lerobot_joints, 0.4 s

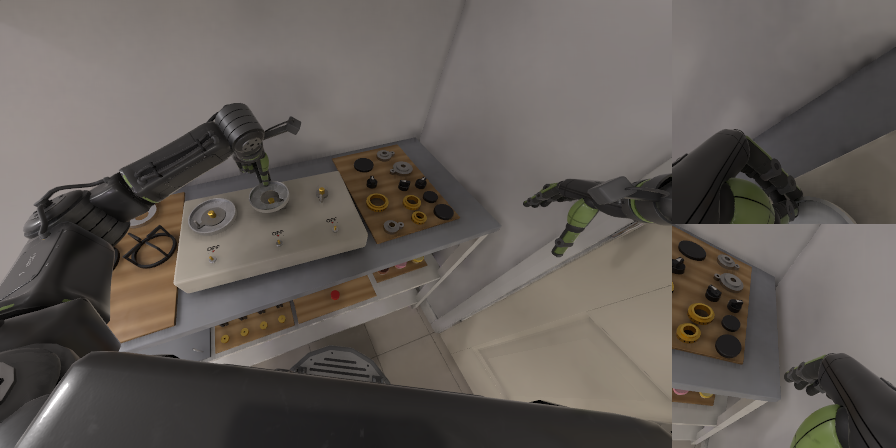R joints 31 98 -27 128 77 -59 40, 397 -374 190, 0 1 -100, 100 0 0, 96, tips 15 -12 123, 21 106 124, 4 106 125, -13 107 122, -28 104 102. L joints 67 45 -62 103 44 -98 77, 537 248 120, -7 -4 -100, -85 -51 8, 0, tips 13 -40 124, 23 -49 125, 5 -51 124, -10 -43 56, -22 -42 51. Torso joints 434. Base. Camera 95 7 544, 59 6 -80, 10 -99 0
{"right_j1.pos": 31.5, "right_j2.pos": 98.4, "right_j3.pos": -26.6, "right_j4.pos": 127.5, "right_j5.pos": 76.5, "right_j6.pos": -59.3, "right_j7.pos": 39.8, "right_grip.pos": 100, "right_thumb_x.pos": 15.0, "right_thumb_y.pos": -12.1, "right_thumb_z.pos": 123.0, "right_index_x.pos": 21.1, "right_index_y.pos": 105.7, "right_index_z.pos": 124.2, "right_middle_x.pos": 4.0, "right_middle_y.pos": 106.3, "right_middle_z.pos": 125.3, "right_ring_x.pos": -12.5, "right_ring_y.pos": 106.7, "right_ring_z.pos": 121.6, "right_little_x.pos": -28.1, "right_little_y.pos": 104.4, "right_little_z.pos": 102.2, "left_j1.pos": 66.8, "left_j2.pos": 44.8, "left_j3.pos": -62.1, "left_j4.pos": 103.0, "left_j5.pos": 43.7, "left_j6.pos": -98.2, "left_j7.pos": 77.1, "left_grip.pos": 0, "left_thumb_x.pos": 13.4, "left_thumb_y.pos": -40.2, "left_thumb_z.pos": 123.8, "left_index_x.pos": 23.1, "left_index_y.pos": -49.2, "left_index_z.pos": 125.3, "left_middle_x.pos": 4.7, "left_middle_y.pos": -51.2, "left_middle_z.pos": 124.3, "left_ring_x.pos": -9.8, "left_ring_y.pos": -42.9, "left_ring_z.pos": 56.2, "left_little_x.pos": -21.7, "left_little_y.pos": -41.5, "left_little_z.pos": 50.9, "t1.pos": 434.3, "forward.pos": 0.0, "left.pos": 0.0, "turn_left.pos": 0.0}

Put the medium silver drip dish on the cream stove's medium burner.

{"right_j1.pos": 31.4, "right_j2.pos": 98.5, "right_j3.pos": -26.6, "right_j4.pos": 127.5, "right_j5.pos": 76.5, "right_j6.pos": -59.2, "right_j7.pos": 39.8, "right_grip.pos": 100, "right_thumb_x.pos": 14.9, "right_thumb_y.pos": -12.0, "right_thumb_z.pos": 123.1, "right_index_x.pos": 21.1, "right_index_y.pos": 105.6, "right_index_z.pos": 124.3, "right_middle_x.pos": 3.9, "right_middle_y.pos": 106.3, "right_middle_z.pos": 125.3, "right_ring_x.pos": -12.6, "right_ring_y.pos": 106.7, "right_ring_z.pos": 121.6, "right_little_x.pos": -28.2, "right_little_y.pos": 104.3, "right_little_z.pos": 102.2, "left_j1.pos": 64.3, "left_j2.pos": 45.0, "left_j3.pos": -63.5, "left_j4.pos": 102.5, "left_j5.pos": 41.8, "left_j6.pos": -95.4, "left_j7.pos": 78.1, "left_grip.pos": 0, "left_thumb_x.pos": 18.5, "left_thumb_y.pos": -72.4, "left_thumb_z.pos": 107.7, "left_index_x.pos": 17.3, "left_index_y.pos": -27.5, "left_index_z.pos": 113.4, "left_middle_x.pos": 5.0, "left_middle_y.pos": -36.1, "left_middle_z.pos": 115.0, "left_ring_x.pos": -10.0, "left_ring_y.pos": -42.4, "left_ring_z.pos": 55.8, "left_little_x.pos": -21.3, "left_little_y.pos": -41.5, "left_little_z.pos": 50.9, "t1.pos": 434.5, "forward.pos": 0.0, "left.pos": -0.1, "turn_left.pos": 0.0}
